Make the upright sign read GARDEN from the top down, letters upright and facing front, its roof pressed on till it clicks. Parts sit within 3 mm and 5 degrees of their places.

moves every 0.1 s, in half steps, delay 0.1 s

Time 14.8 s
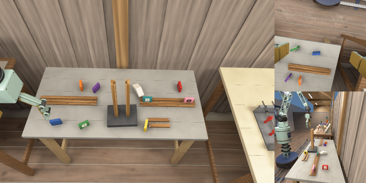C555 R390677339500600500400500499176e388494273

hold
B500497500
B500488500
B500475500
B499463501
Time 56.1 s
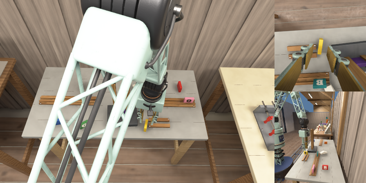C555 R518730364500600500402500520045e497540317

R501532502
R500538500
R500536500
R500528500502500499460
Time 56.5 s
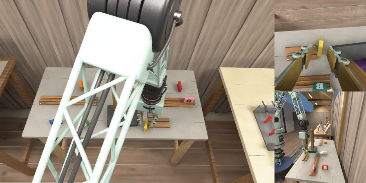C555 R518736364500600499402500520045e498544319

R500518500502500499460
R500512500500500500460
R500506500
R499500498500500500466
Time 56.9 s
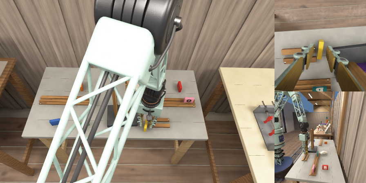C555 R518741364500600500402500520027e500547322

hold
R500500500
hold
hold
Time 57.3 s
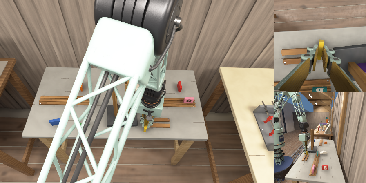C555 R518741364500600500402500520013e500547322

hold
R500488500
R500472500
R500448500
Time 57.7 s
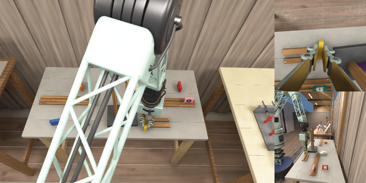C555 R518738364500600500402500520013e499545320

R500426500
R500402500
R498388501498496501500
R498382501498484501500
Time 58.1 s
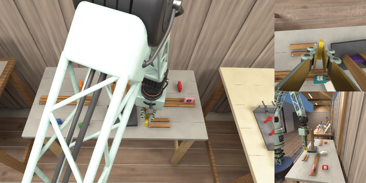C555 R517718364500600501402500519013e494530310

R498382501498470501500
R498392501496454501500
R496402501496440501500
R497408503496434501500
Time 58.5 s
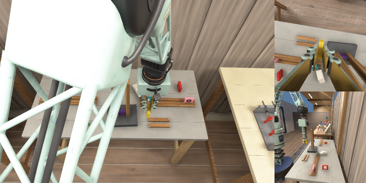C555 R517693364500600501401501486013e488516296

R495410504498432501500
R491412505498432501500
R489412505498434501500
R484412509498432501500
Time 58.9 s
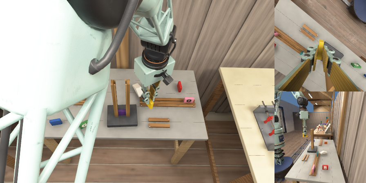C555 R515673365501600501421501439013e483507286

R478414511498432501500
R468420518498432501500
R454428522498432501500
R440448530498434501500
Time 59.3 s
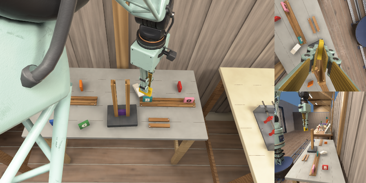C555 R510657367501600501456501410013e477502280

R429468534498438501500
R426488539499448502500
R427500536499462502500
R438510531501476504500
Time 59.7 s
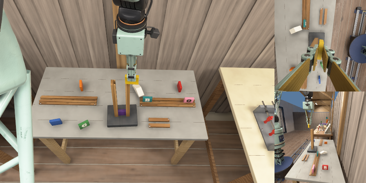C555 R495651375501600499497500400013e469500280

R449512526501488504500
R463510517
R478506511
R491502505
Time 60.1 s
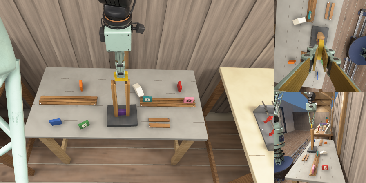C555 R484653380501600499505499400013e464502285

hold
hold
R499508498
R498516499
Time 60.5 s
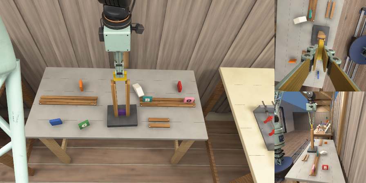C555 R484654380500600500505500400013e464502285

R498524501
R500528500
R501534502502498499500
R500540500
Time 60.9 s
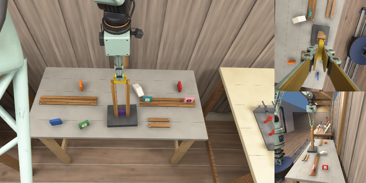C555 R484660380500600500506500400013e465504288

R500554500500500500500
R500570500496500499500
R501584504485500498500
R499586504472500498508
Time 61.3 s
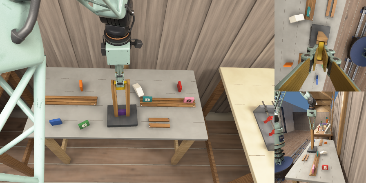C555 R484674380500600495506495400013e466512298

R499586504466500498500
R499586504465500496500
R500582506468500497505
R500578506470500496500
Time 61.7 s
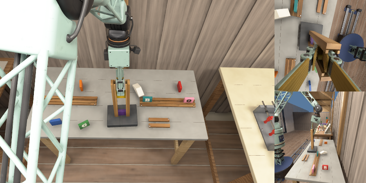C555 R484692381501595468505468405016e468534321

R502578506474498497500
R501580504485498498500
R501580502494500500500
R500570500
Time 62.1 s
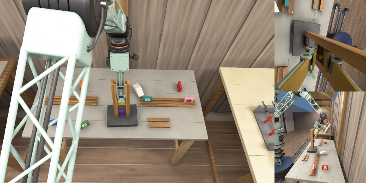C555 R484709382502590456505456411017e468553334

R500558500
R500544500
R500532500
R500522500
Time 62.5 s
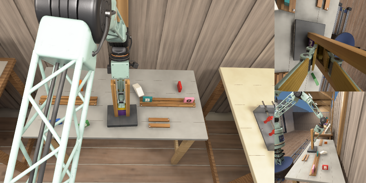C555 R484719382502590456505456410017e469559338

R500514500499500498527
R500508500
R500504500
hold
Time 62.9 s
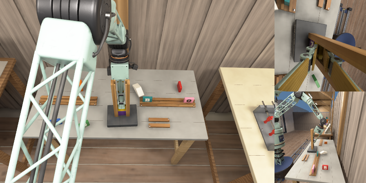C555 R484721382503590456505456410017e469560338

hold
hold
hold
hold
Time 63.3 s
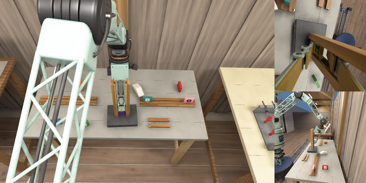C555 R484721382503590456505456411044e469560339

hold
R500490506
R498478515
R498468536
R496464557
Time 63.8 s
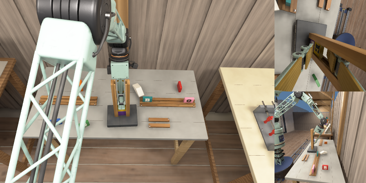C555 R484718384503590456505456410044e468560339

R496474572
R494486577
R484498565501500502500
R470502546504498501500
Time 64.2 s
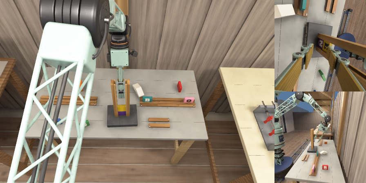C555 R483712400502589455505455411044e467569343

R449504524513498500500
R425506508520498503500
R410504491526496503500
R401506482530494504500
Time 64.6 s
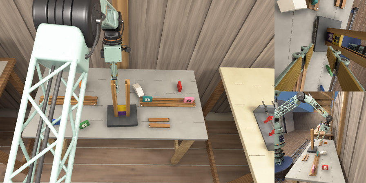C555 R470714404502593464507464407044e458561340

R400506471533494505500
R403506468533494505500
R404508466533494505500
R403510462529494506500
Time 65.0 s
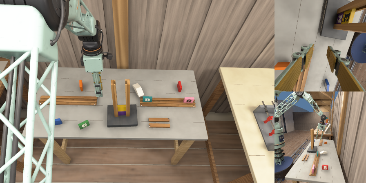C555 R448716398502599486513486402044e445543329

R406510459520494504500
R407512461511494503500
R406514459505494503500
R408516456501494504500
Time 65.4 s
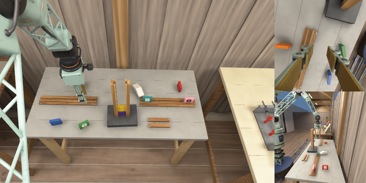C555 R427719389501600501517500402044e431536323

R410518456
R410520456497498503500
R412522457
R419522457
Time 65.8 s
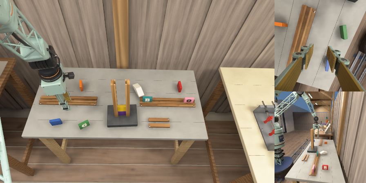C555 R407723380501600501520501402044e417536321

R433520466
R448520474
R468518482
R483514491
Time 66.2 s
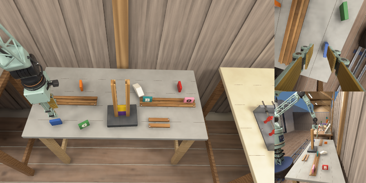C555 R394727373501600500520500402044e408538320

R494508495
hold
hold
hold
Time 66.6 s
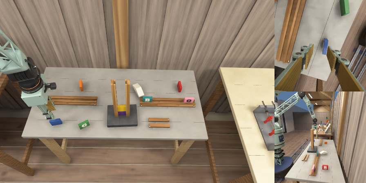C555 R392729372500600500520500402044e408539321

R502504491
R504512480
R504530478
R503542482
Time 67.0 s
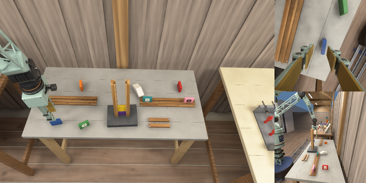C555 R393731369500600500520500402044e408540322

R503544489
R501536498500500500460
R500526500500500500460
R500514500500500500460
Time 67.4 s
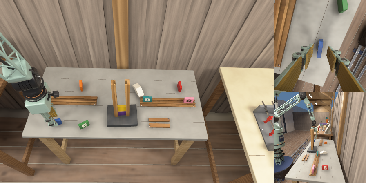C555 R393740367500600500520500402043e406546325

R500506500502500499462
hold
R500500500500500500500
hold
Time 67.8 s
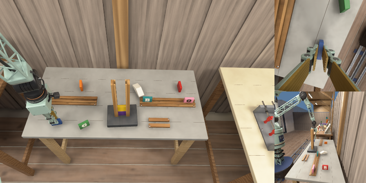C555 R393741367500600500520500402013e406546326

hold
hold
R500488500
R500470500
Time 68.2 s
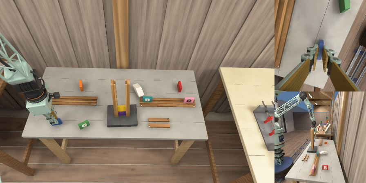C555 R393740367500600500520500402013e406546325

R502442499
R507420502
R515404502
R524398503498502499500
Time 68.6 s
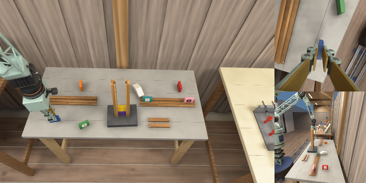C555 R394726368500600501520501402013e410533316

R532398503
R539400505498504499500
R548404507
R552404507498504499500
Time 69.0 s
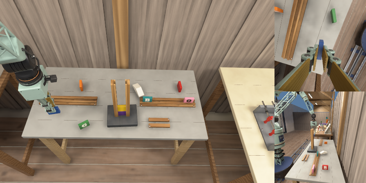C555 R402704369500600501518501402013e419519304

R559408508498506499500
R563412508498506499500
R570418511498504499500
R574420511498504499500
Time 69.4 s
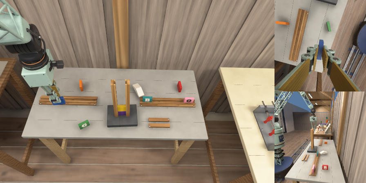C555 R415684370499600501514501401013e430508293

R579426512498504499500
R583430513497504497500
R588436514499504496500
R591440513499506496500
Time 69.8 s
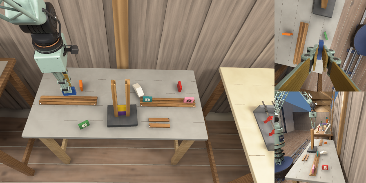C555 R432668373499600500511500401013e441502286

R594444514
R596452515499504496500
R601462516499504496500
R605468515499504498500
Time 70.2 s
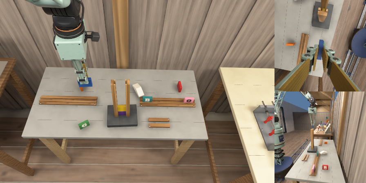C555 R453656376499600500508500400013e451499282

R605478515499504498500
R602490514
R588500514
R570506511
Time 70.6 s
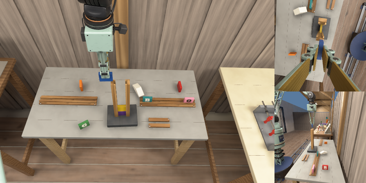C555 R475652379498600500506500400013e461501283

R546508507
R528506504
R513504502
hold
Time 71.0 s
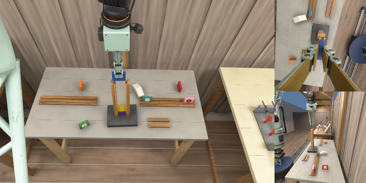C555 R484653380499600500506500400013e465502285

hold
hold
R500508500500502500500
R500518500
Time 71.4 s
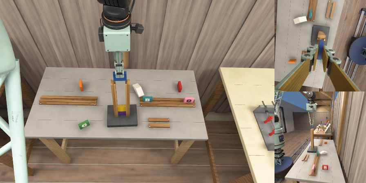C555 R484653380500600500506500400013e464502285

R500526500
R500532500
R500540500
R500548500
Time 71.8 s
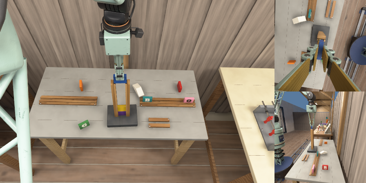C555 R484660380500600499505499400013e465505289

R500564500
R500582500
R500594500
R500594500
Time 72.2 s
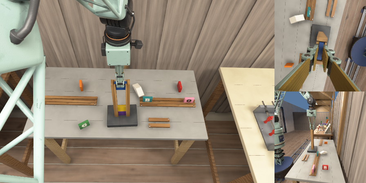C555 R484676380500600499505499400013e467512298

R500594500
R500592500
R500580500
R500568500
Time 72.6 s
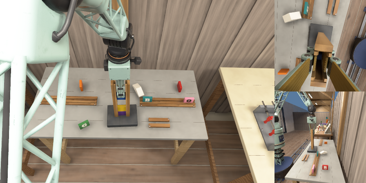C555 R484696380500600499505499400013e469522308

R500552500
R500542500
R500528500
R500516500502500499532
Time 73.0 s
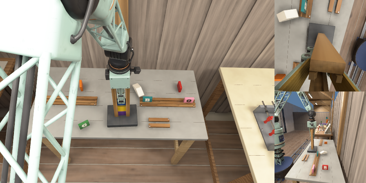C555 R484707380500600500505500400013e470527314

R500508500
hold
hold
hold
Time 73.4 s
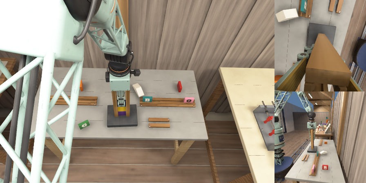C555 R484709380500600500505500400042e470527314

hold
hold
hold
R500488500
R499476504
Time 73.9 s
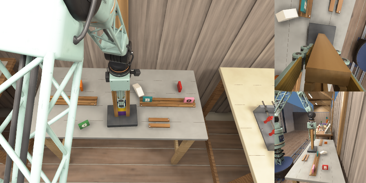C555 R484708380500600500505500400045e470527314

R499464517
R499462538
R497468566
R495480589
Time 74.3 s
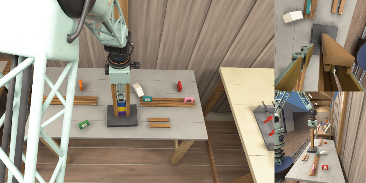C555 R484700388500600500505500400045e469526313

R495494595
R501498587
R520502575502506499500
R545506566502514499500
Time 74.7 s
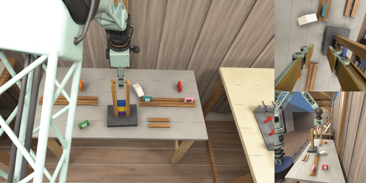C555 R485699407500600498503498400045e469536322

R573512557504528501500
R597516553504542501500
R611520544504554499500
R616524539504560499500
